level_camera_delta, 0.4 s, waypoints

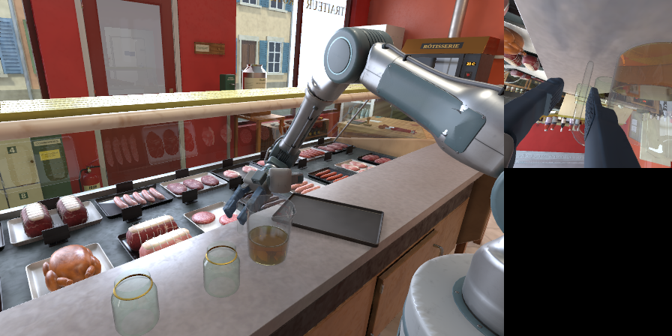R -21 390 706, -51 50 -69, 79 -5 -62, 38. Camera 473, 1 33 94, 100 -2 0

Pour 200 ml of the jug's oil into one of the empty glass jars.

R499500500500500501462
